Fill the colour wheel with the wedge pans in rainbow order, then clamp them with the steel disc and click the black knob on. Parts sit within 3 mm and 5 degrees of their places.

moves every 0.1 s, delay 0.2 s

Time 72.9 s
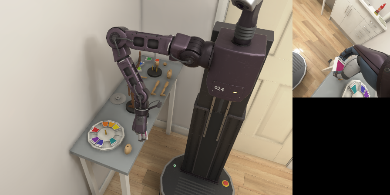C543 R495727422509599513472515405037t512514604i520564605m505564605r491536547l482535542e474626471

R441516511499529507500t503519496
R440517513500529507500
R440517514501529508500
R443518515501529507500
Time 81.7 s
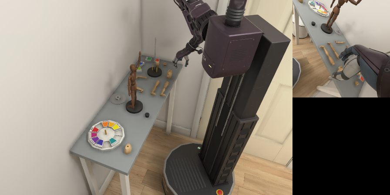C543 R557718551504600498400504495046t513510605i520568605m505569605r492534555l482533550e552620584

B498499486
hold
hold
hold
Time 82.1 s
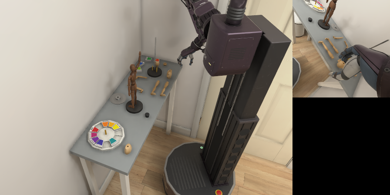C543 R562718554504600497400504500046t513510605i520568605m505569605r492534555l482533550e559620587

hold
hold
hold
hold
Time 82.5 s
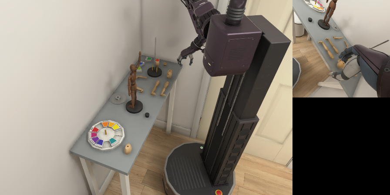C543 R562718554504600497400504500046t513510605i520568605m505569605r492534555l482533550e558620587

R496499504
R493498509500502499500
R489498516501503499500
R486499521501504499500
R482501526502505499500
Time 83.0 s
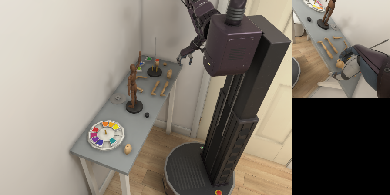C543 R560717557505600497400505501046t513510605i520568605m505569605r492534555l482533550e557617586

R479502530503506499500
R477503533504507499500
R475505535504508499500
R473507537505509499500
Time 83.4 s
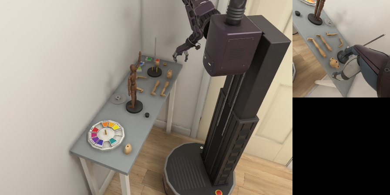C543 R553718567506600500401506508046t513510605i520568605m505569605r492534555l482533550e555612585

R472510538505509499500
R471513538506508499500
R470516538506508499500
R469520539506507499500
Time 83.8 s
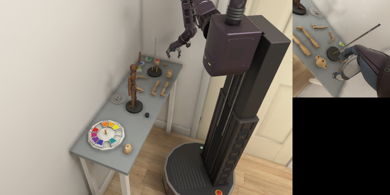C543 R543721582508600504402507520046t513510605i520568605m505569605r492534555l482533550e555611585

R469523538505506500500
R470528537505505501500
R472531536505504502500
R476533534505502502500
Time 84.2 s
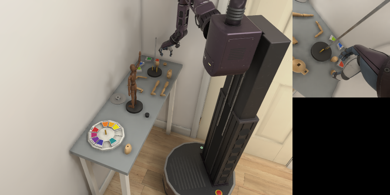C543 R531729597509599510404506529046t513510605i520568605m505569605r492534555l482533550e558620587

R479533532504500502500
R485528528502499503500
R491522524501498503500
R497513515
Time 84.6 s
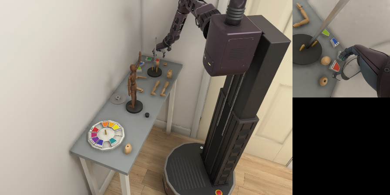C543 R522742611507599515405502531046t513510605i520568605m505569605r492534555l482533550e563638587

hold
R500500499
hold
R499500498500500500500
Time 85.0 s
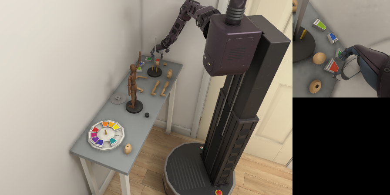C543 R520747616505599515405500530046t513510605i520568605m505569605r492534555l482533550e565643587

hold
hold
hold
hold
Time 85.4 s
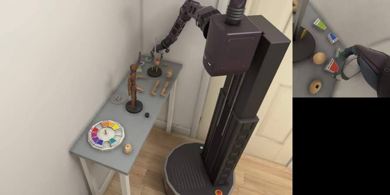C543 R520747616505599515405500530046t513510605i520568605m505569605r492534555l482533550e565644587

hold
R500498498
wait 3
R499501498
R498503499
R498509500
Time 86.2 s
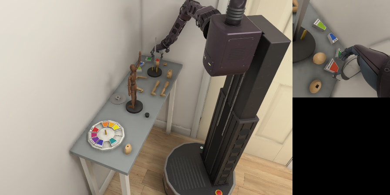C543 R520746616505599515405500530046t513510605i520568605m505569605r492534555l482533550e565643587

R498513500e509523496
R499517499e512527494
R500516499t500505500i500495500m500495500e512527493
R500512499e509521493
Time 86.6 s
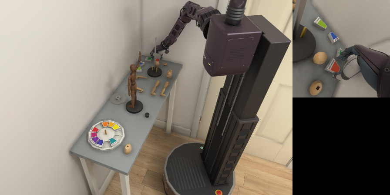C543 R520750617505599515405500530046t513510605i520568605m505569605r492534555l482533550e567650585

R500507499i500495500m500495500e506514495
Rt500504500i500495500m500495500e503507498
Rt500504500i500495500m500495500
Rt500504500i500495500m500495500
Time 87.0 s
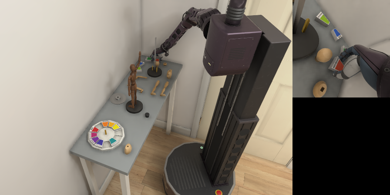C543 R520755617505599515405500530037t513514605i520563605m505563605r492534555l482533550e570656583

Rt500499500i500499500m500495500
Rm500495500
Rm500495500
Rt500504500i500498500m500499500
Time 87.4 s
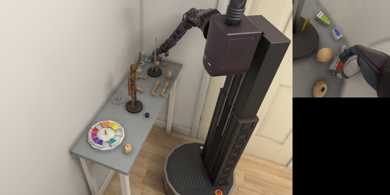C543 R520755617505599515405500530032t513515605i520561606m505558605r492534555l482533550e570656584

Rt500510499i499496499m500499499r500500499l500500499
Rt500509499r500500497l501500498
Rm500498499
Rt501508498i500495499m500496498l501500498
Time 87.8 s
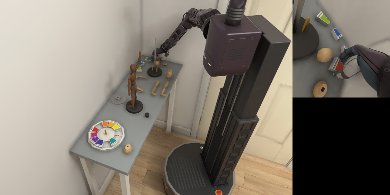C543 R520755617505599515405500530030t513516605i520560605m506557605r492534555l482533549e570656584

R497497495t501509498r500500498l500500498
R496493495502501498500t501510498i500494499m500495498r500500498
R498487496503503496500r500500498l500500498
R502482499504505494500t501511498i499494499r500500498
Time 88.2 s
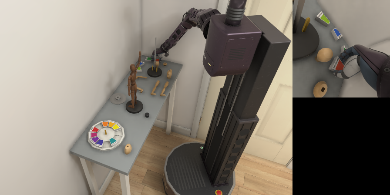C543 R519755616505599515405500530029t513516604i520560605m506556605r492534552l482533547e568654584

R507480496504509494500t501512498i499493499m499494499r500500498l501501498
R513479493504514494500t501513498r500500498
R520481488503518495500r500501498l500501498
R525484484501521497500
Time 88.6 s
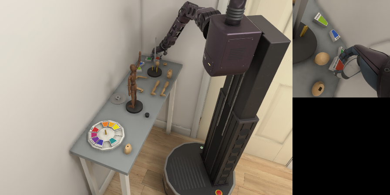C543 R521748615513597519408505538029t513516604i520559605m505556605r492534550l482533545e562642586

R526489480500524500500
R523495478500526502500
R520500477500527503500
R518503478499527503500r500501499l500501499
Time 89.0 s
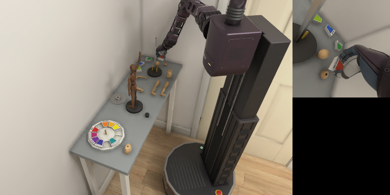C543 R530743609520597516422506563028t513517605i520559606m505556605r492534548l482534543e562635587

R517506479499527504500
R515508481500527504500
R515510483502526504500
R514511486502524503500
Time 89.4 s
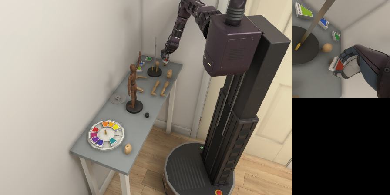C543 R537744601520598508450503586028t513517605i520559606m505556605r492535547l482535542e562638587

R515512489502521503500
R515511493502520503500
R514510495501518502500
R512508497500516501500
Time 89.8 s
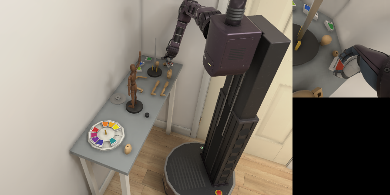C543 R543749596517598504479499598028t513517605i520559606m505556605r492535547l482535542e563644586

R509506498499512501500
R507504500499510501500
R504502500499506500500
R502501500500503500500
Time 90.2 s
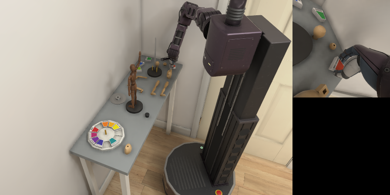C543 R547752596516599501498499600028t513517605i520559606m505556605r492535547l482535542e563647585

hold
hold
hold
hold
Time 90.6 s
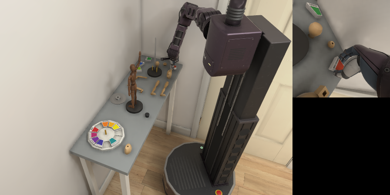C543 R548753596515599500503500600028t513517605i520559606m505556605r492535547l482535542e563647585

hold
R500499500
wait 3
R500500499
R500502499
R500505499
R500506499
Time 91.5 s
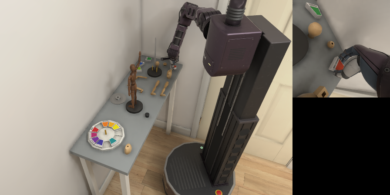C543 R548753596515599500503500600028t513517605i520559606m505556605r492535547l482535542e563647585

R500505499
R500503499
hold
R499500499
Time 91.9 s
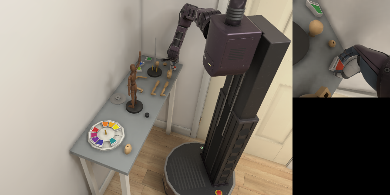C543 R548755596515599500503500600028t513517605i520559606m505556605r492535547l482535542e563649585

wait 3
Rt500506499i499496499m500497499
Rt500501500i500499500m500499500
Rt500498500i500502500m500502500
Rt500496500i500505500m500505500
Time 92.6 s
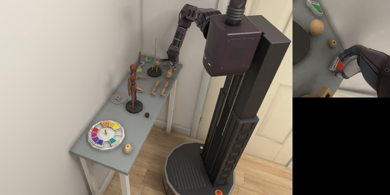C543 R548755596515599500503500600030t512516605i520559606m505556606r492535547l482535542e563650585

Rt500493500i500509500m500512500r500500501l500500501
Rr500498503l500499503
Rt500498500i500504500m500507500r500499505l501498505
Rt500501500l500499503
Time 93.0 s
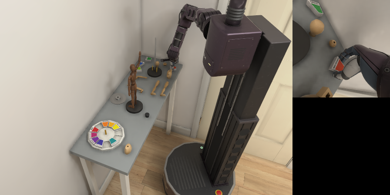C543 R548755596515599500503500600044t512510605i520567606m505566606r492535548l482535543e563650585

Rr500500502
Rr500500502l500500501
R500499499i500499500
R500498499l500500502
R499493499500498500500r500500502
R498485499501495501500
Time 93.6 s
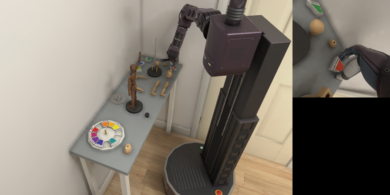C543 R548755596515599500503500600045t512511605i520568606m505568606r492534553l482533547e563650585

R496479498501491501500t500495500i500505500m500504500r500500502l501499502
R494478496500488501500
R492480495498484501500t500496500
R490483494496481501500
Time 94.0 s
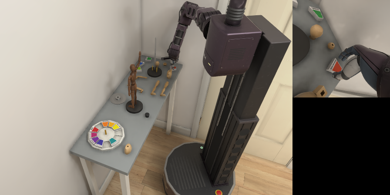C543 R547749596514599502495499600049t512509605i520570606m505570606r492534555l482533549e563643586

R488485494495477501500
R488487493495475500500
R490489493495473498500
R492492493495471497500
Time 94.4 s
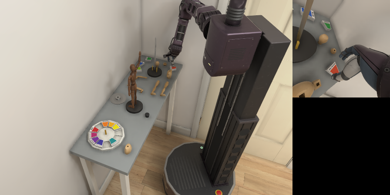C543 R543743594513599501468504595054t512506605i520572606m505572606r492534556l482533550e562635587

R494495494496470497500
R497498495498469497500
R500499496500468497500
R503500496501467497500
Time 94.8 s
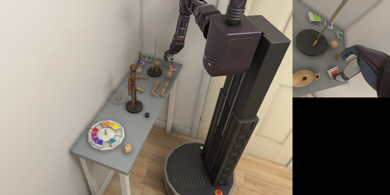C543 R540740592516599500435510576054t512506605i520572606m505572606r492534556l482533550e562630588

R506502498502468498500
R509505500504469501500
R512508503504471503500
R514511504503473505500
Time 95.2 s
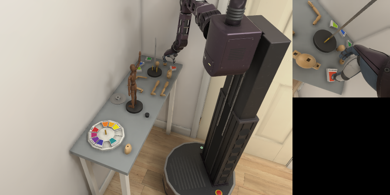C543 R542741592518598510410512542054t512506605i520572606m505572606r492534556l482533550e562629588

R515512506502476506500
R514511507500481508500
R511508506499487506500
R506504502499493503500
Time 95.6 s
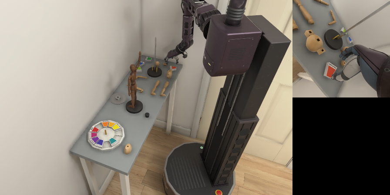C543 R547745594506598518401504509054t512506605i520572606m505572606r492534556l482533550e565635588

hold
hold
hold
hold
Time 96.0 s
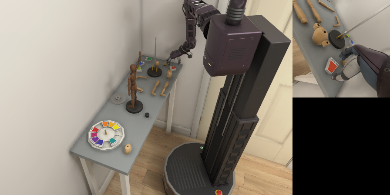C543 R549747595500599517400500500054t512506605i520572606m505572606r492534556l482533550e566637588

hold
hold
R498499499
hold
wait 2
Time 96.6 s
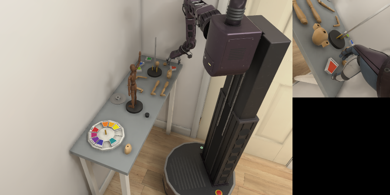C543 R549746596500599517400500500054t512506605i520572606m505572606r492534556l482533550e565637588

R500501499
R500504498
R501509498
R500514498
R500517499
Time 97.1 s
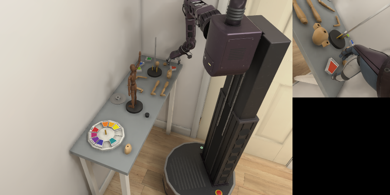C543 R549748595500598517400500500054t512506605i520572606m505572606r492534556l482533550e566639588

R500517499t500504500i500497500m500495500
R500512499
R500507499t500504500i500496500m500495500
Rt500504500i500496500m500494500
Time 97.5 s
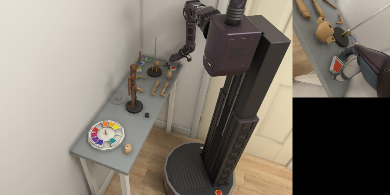C543 R549754595500599517400500500049t512508605i520570606m505569606r492534556l482533550e568645587

Rt500504500i500496500m500494500
Rt500504500i500495500m500494500
R499497498t500499500i500495500m500499500
R498487496501502498500i500494500
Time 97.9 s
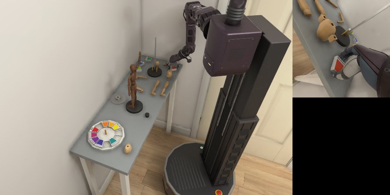C543 R549755595500599517400500500041t512511605i520566606m505563606r492534556l482533550e568645587

R496474493501505495500i500494499m500500499
R493463486499507493500t500505499i500498499m500496498
R490458478496507493500t501514498i499496499m500493498r500500498l500500498
R488458471494506495500t502521497i499494499m500491498
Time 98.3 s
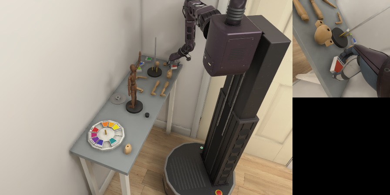C543 R548747593506598517400505506040t512509605i520561605m505562605r492534556l482533550e565636588

R488460466493506496500t502520497i499492499m500491498r500500497l501500498e493460498
R489466462492505497500i499490498m500489497l501500498e498466498
R491472458491505499500r500500498e500476498
R493479455491504500500r500500498l500500498e498487498
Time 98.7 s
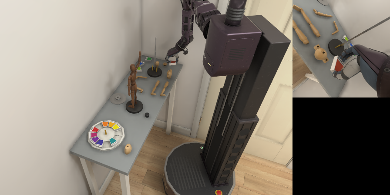C543 R544732581513599508402512513037t513512605i520562605m505562605r492534553l483533548e562620587

R494486452492504502500t501519496r500500498l500500498
R498493451493504502500
R501498450494504503500r500500498l500500498
R505503452496503503500
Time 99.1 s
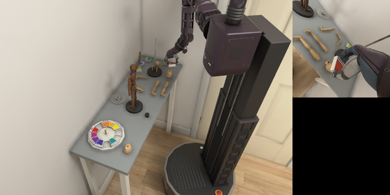C543 R542726563512599497402513517037t513512605i520562605m506561605r492534551l483533545e561618587

R508506454497503503500r499500498l500501499
R510508459
R510507467500502501500
R507504481r500501499l500501499
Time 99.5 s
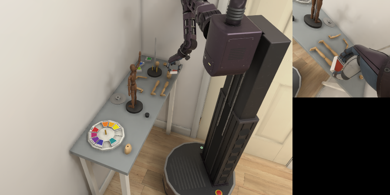C543 R545727545509599492403510521037t513512604i520562605m506561605r492534549l482533544e563631588

hold
hold
hold
hold
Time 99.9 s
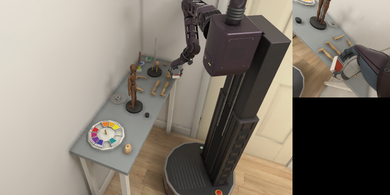C543 R547728541508599493403509522037t513512604i520562605m506561605r492534548l482534543e564636588

Rt500519497r500501499l500501500
R500500499
R500501498
hold
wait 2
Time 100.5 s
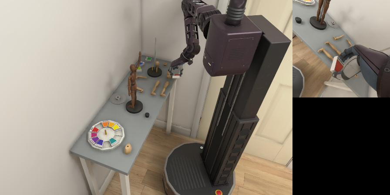C543 R547729541508599493403510522037t512512604i520561605m506561605r492535547l482535543e564637588

hold
B502501506
B505503515
B509506527
R498500498 B512509538
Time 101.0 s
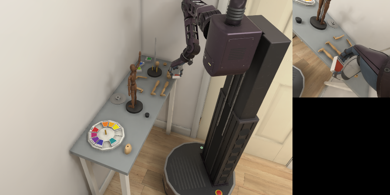C543 R546729540508599493403509521037t512512605i520561605m506561605r492535547l482535543e561637586

B516512549
B518514558
Rt502520497i499492499r500501500 B521516565
B522517572
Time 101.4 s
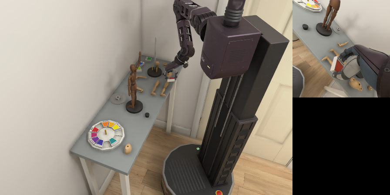C543 R534729529509599494401509509037t512512604i520561605m506561605r492535547l482535543e542637575

B525519578
B525520582
B526521583
B526521584
